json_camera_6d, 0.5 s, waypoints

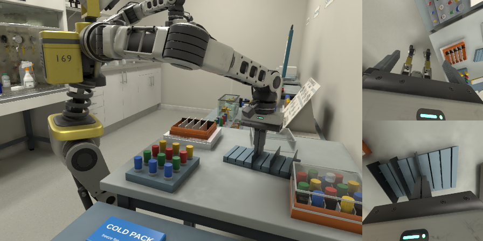R 234 89 765, -2 96 28, -85 -17 50, 1. L -25 -316 1119, -3 96 28, 51 25 -82, 110. Base. Camera 337, 3 -96 -28
{"right": {"position": [0.234, 0.089, 0.765], "rotation": [-0.524, 0.225, -0.821, -0.851, -0.166, 0.498], "gripper": 0.001}, "left": {"position": [-0.025, -0.316, 1.119], "rotation": [0.857, -0.124, 0.500, 0.514, 0.253, -0.819], "gripper": 0.110}, "base": [0.000, 0.000, 0.000]}

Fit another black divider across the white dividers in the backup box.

{"right": {"position": [0.233, 0.061, 0.758], "rotation": [-0.532, 0.224, -0.816, -0.846, -0.168, 0.506], "gripper": 0.000}, "left": {"position": [-0.025, -0.316, 1.119], "rotation": [0.857, -0.124, 0.500, 0.514, 0.253, -0.820], "gripper": 0.110}, "base": [0.000, 0.000, 0.000]}
